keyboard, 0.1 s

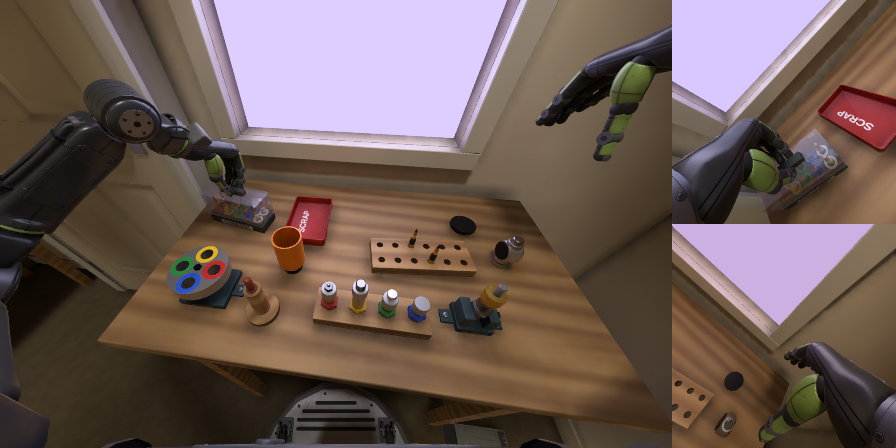R 359 148 337, 0 100 0, 0 0 100, 96, tips 15 -12 123, 21 106 124, 4 106 125, -13 107 122, -28 104 102. L -233 308 418, 2 100 1, -39 1 -92, 11, tips 15 -32 125, 21 -57 126, 4 -57 125, -13 -55 121, -27 -53 109. Camera 412, 0 72 70, 100 0 0

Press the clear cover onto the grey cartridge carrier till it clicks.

L> a1 f3 x11
